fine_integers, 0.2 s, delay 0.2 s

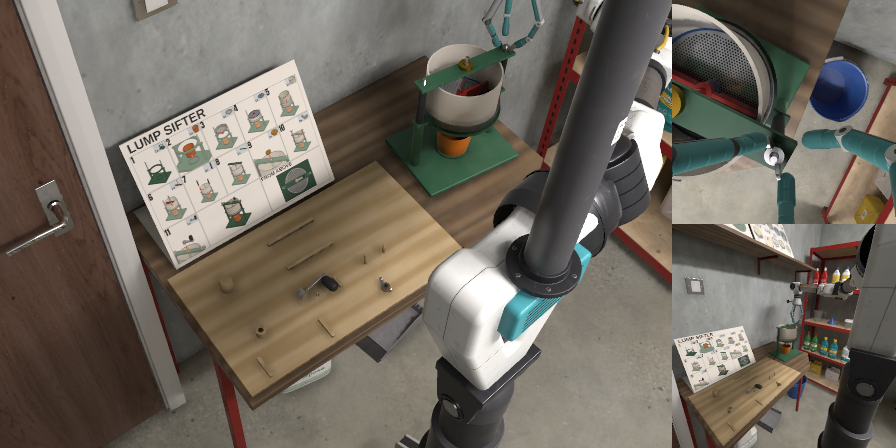R 524 -669 292, 0 0 -100, -26 -97 0, 34, tips 0 -22 199, 21 12 200, -19 14 200. Base. Camera -272 545 1543, 44 -40 -81, -67 -74 0
52365,-66893,29234,-31117,4068,79,3405,0,-2229,19907,2117,1184,19972,-1940,1365,19974,0,0,0

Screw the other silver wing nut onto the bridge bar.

50167,-60358,32457,-32302,1106,-2056,3865,0,-2283,19861,2145,1174,19964,-2743,510,19925,12,9,1
